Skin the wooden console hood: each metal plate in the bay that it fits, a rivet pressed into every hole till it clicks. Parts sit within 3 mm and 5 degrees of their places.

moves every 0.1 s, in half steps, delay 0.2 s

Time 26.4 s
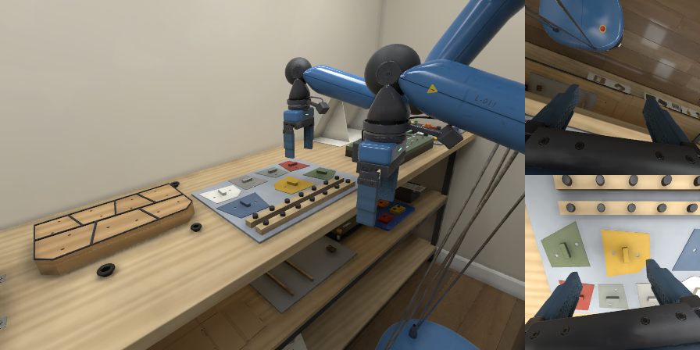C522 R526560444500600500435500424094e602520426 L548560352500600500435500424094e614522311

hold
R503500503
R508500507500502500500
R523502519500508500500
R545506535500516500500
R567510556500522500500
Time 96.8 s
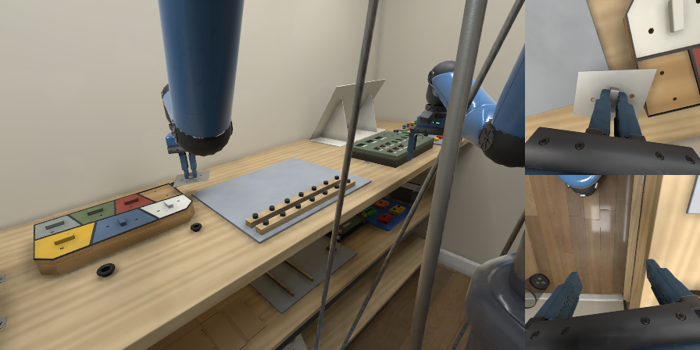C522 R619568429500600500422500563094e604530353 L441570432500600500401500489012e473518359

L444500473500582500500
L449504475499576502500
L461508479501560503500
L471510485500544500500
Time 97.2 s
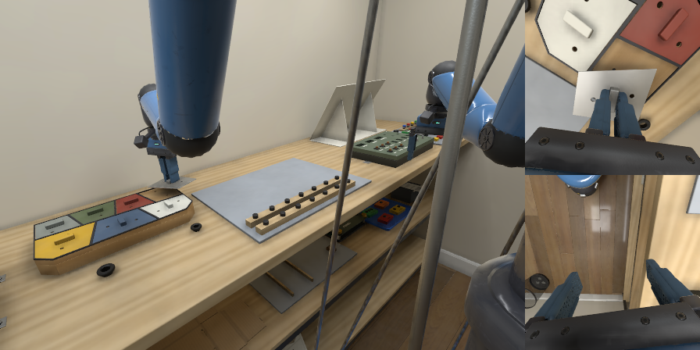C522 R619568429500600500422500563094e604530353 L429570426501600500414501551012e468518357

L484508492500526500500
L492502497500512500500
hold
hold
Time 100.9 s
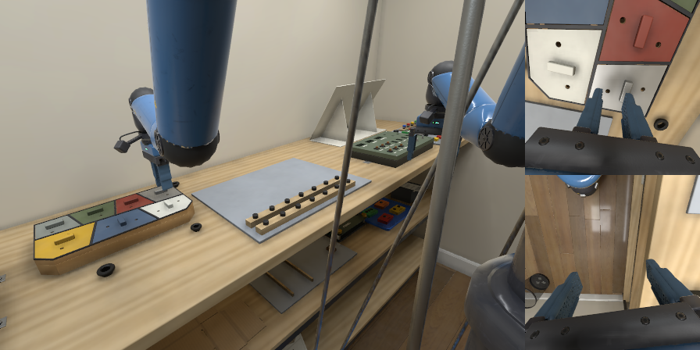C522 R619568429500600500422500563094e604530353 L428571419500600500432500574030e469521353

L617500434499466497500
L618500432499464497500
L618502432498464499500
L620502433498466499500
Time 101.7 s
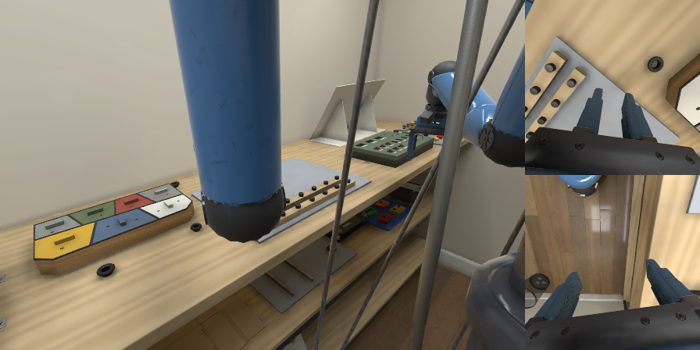C522 R619568429500600500422500563094e604530353 L478571391499600500405499531030e492533318

L570520459499478497500
L545522476499486497500
L523516489
L508506496501498498500
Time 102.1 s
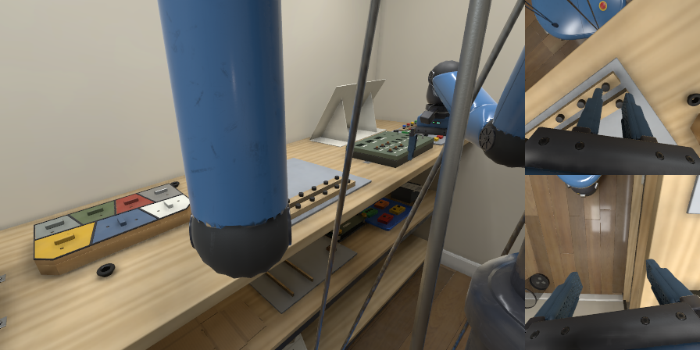C522 R619568428500600500422500563094e604530353 L496574381499600500401499513030e493532304

hold
L500500500500500500500
hold
hold
L500508500
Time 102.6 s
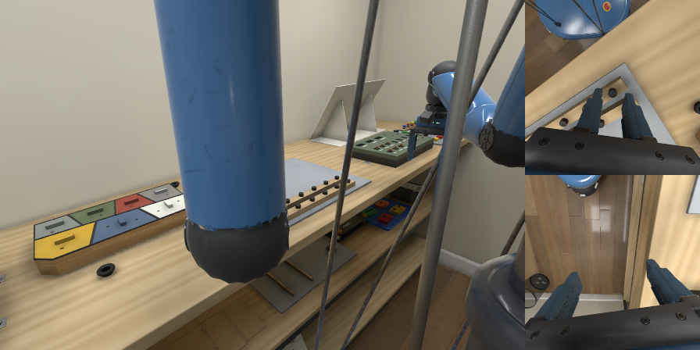C522 R619568429500600500422500563094e604530353 L497575380500600500401500511030e492532302

L500518500
L501524498
L501522498500500500470
L500514500
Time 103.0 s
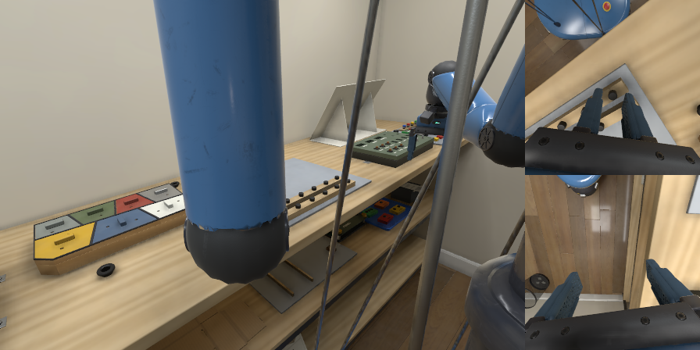C522 R619568429500600500422500563094e604530353 L497578380500600500401500511030e492532301

L500506500
hold
hold
hold
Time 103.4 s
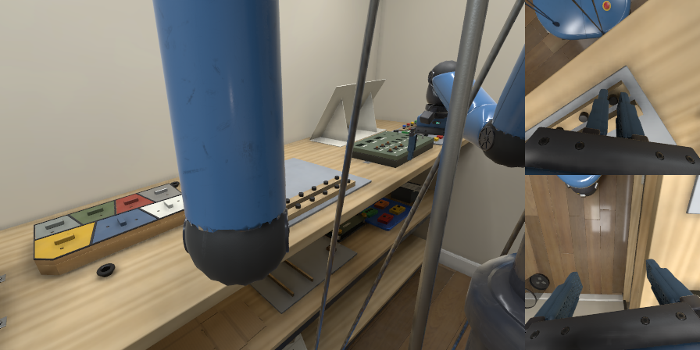C522 R619568429500600500422500563094e604530353 L498580380500600500401500511013e492532301

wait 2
L500494500
L498484499
L496466501
L487450502500498500500
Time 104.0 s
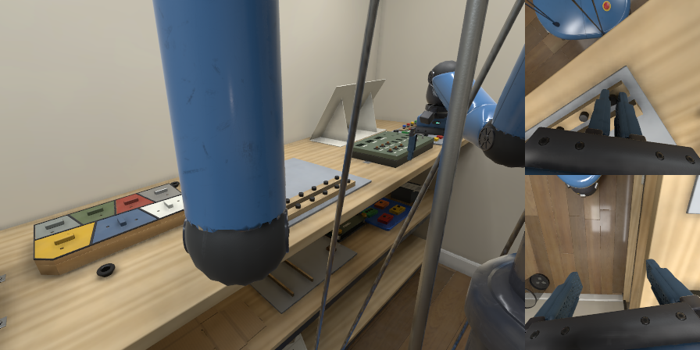C522 R619568429500600500422500563094e604530353 L497580380500600500401500511012e492532301

L463448502500492500500
L437458505500488500500
L407474509502484501500
L384490509503480503500
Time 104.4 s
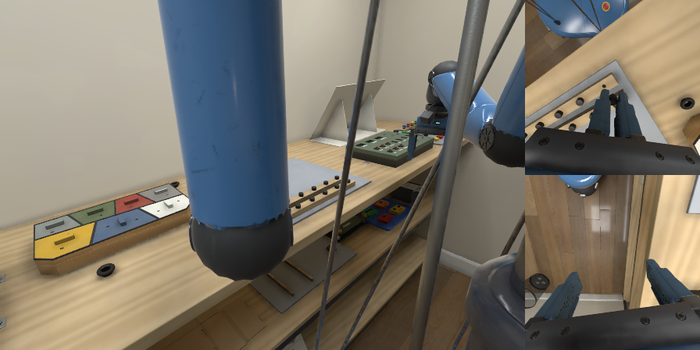C522 R619568429500600500422500563094e604530353 L492570380500600500400500507012e493532302

L369498510503478503500
L364500511505476504500
L362500510502476505500
L362500510501476504500
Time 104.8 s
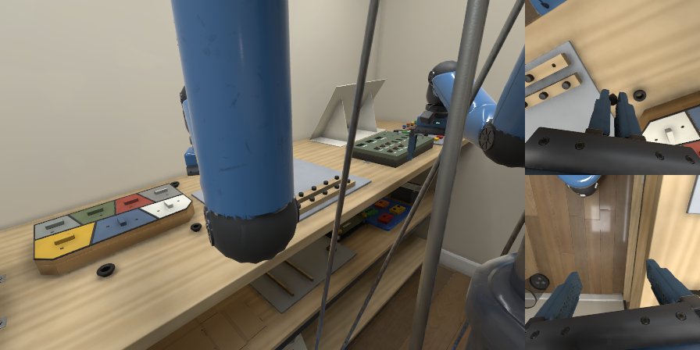C522 R619568429500600500422500563094e604530353 L463567383500600504401500490012e494533311

L362500510499476502500
L362500510497476501500
L362500512497476501500
L362500512497476501500
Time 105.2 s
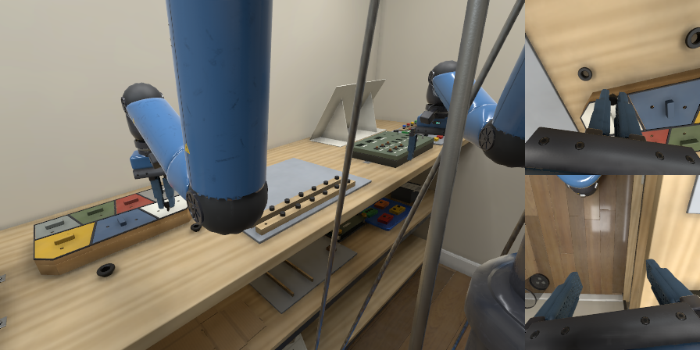C522 R619568429500600500422500563094e604530353 L433567385499600503404500472012e483532325

L364500511497476501500
L364500511498476499500
L362498510500476500500
L364498511500476500500
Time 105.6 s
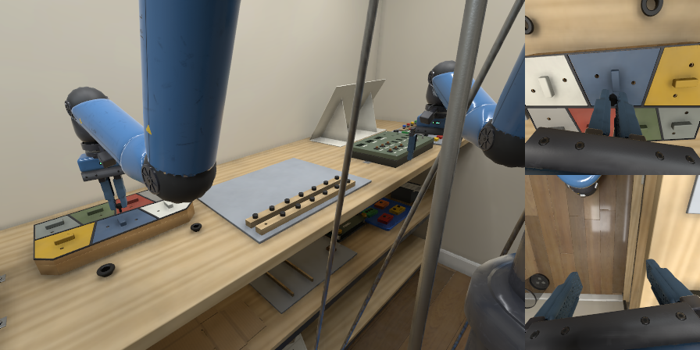C522 R619568429500600500422500563094e604530353 L407568388499600501410500457012e470527335

L373500511499478502500
L386502510499480502500
L417504506499486502500
L445508506500490500500
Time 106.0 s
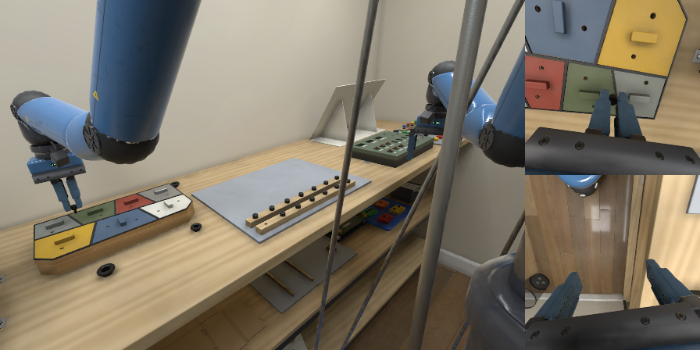C522 R619568429500600500422500563094e604530353 L379568390500600500418500443012e448515345

L473508503
L491502501
hold
L500500500
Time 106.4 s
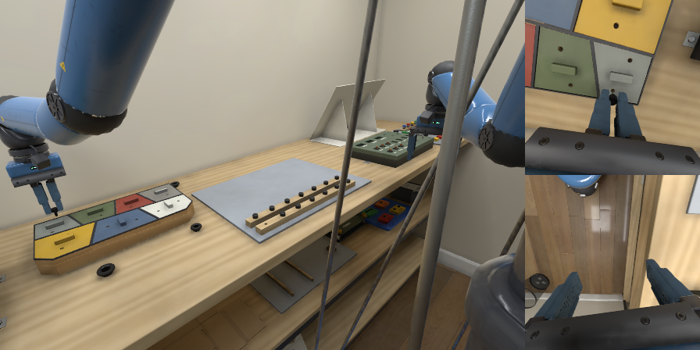C522 R619568429500600500422500563094e604530353 L369569391501600500422500438012e436504349

hold
hold
L499506502
L500514500
L500520500
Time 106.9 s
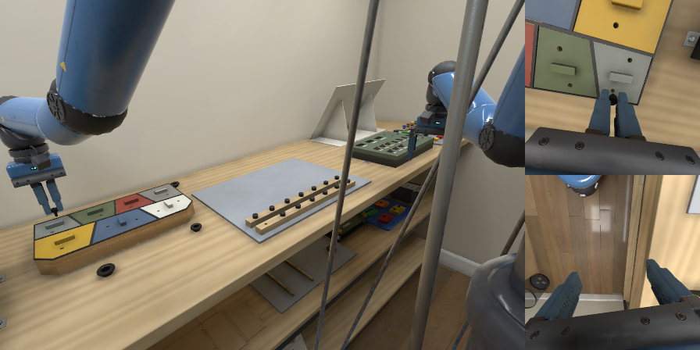C522 R619568429500600500422500563094e604530353 L369570391500600500422500438012e436504349

L500522500
L500524500
L501524498
L500522500
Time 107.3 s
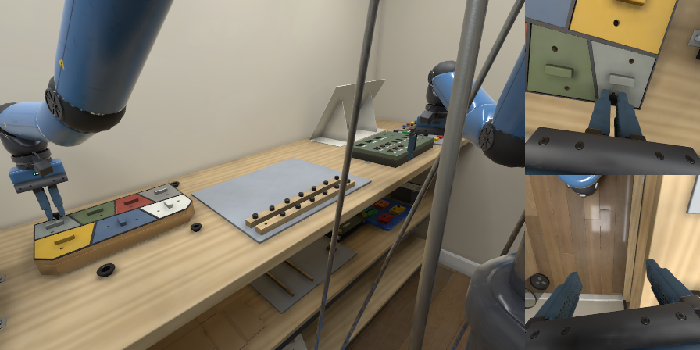C522 R619568429500600500422500563094e604530353 L368574391500600500422500438012e435503349

L500524500
L500526500
L500524500500500500500
L500512500
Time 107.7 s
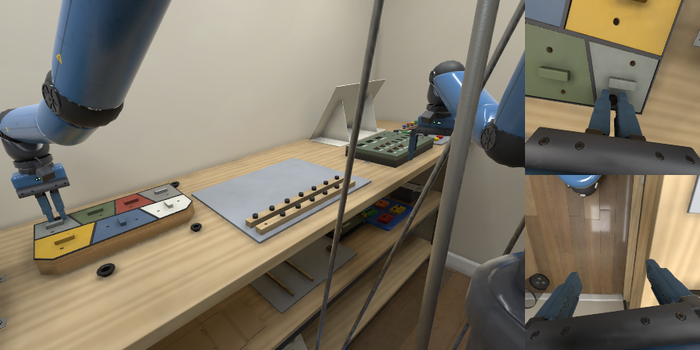C522 R620568428499600500422499563094e604530353 L368576391500600500422500438012e434501350

L502500501
L502498501
hold
hold
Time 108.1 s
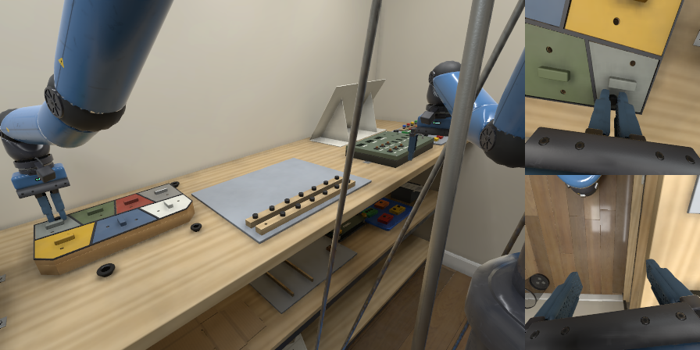C522 R619568428500600500422500563094e604530353 L368576391500600500422500438012e436503349

L500496500500500500510
L500496500500500500508
hold
hold
